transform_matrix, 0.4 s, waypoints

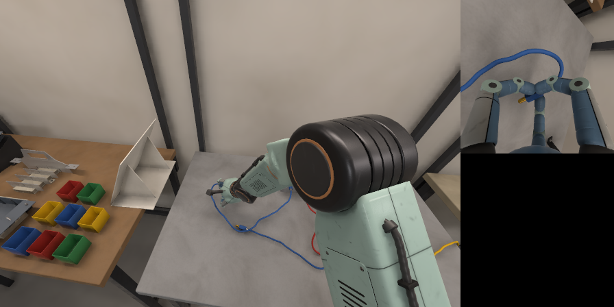R 527 313 930, 47 38 -80, 88 -26 40, 11, tips 0 -11 130, 10 -1 127, -14 13 132. Base. Camera 54 222 1565, 75 11 -66, 14 -99 0
matrix: 0.052 0.880 0.471 0.527 0.888 -0.257 0.382 0.313 0.457 0.398 -0.795 0.930; gripper: 0.011; thumb: 0.000 -0.011 0.130; index: 0.010 -0.001 0.127; middle: -0.014 0.013 0.132
base: 0.000 0.000 0.000

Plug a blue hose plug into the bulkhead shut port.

matrix: 0.342 0.774 0.534 0.541 0.688 -0.593 0.418 0.322 0.640 0.224 -0.735 0.948; gripper: 0.000; thumb: 0.000 -0.008 0.127; index: 0.006 0.005 0.127; middle: -0.007 0.003 0.127
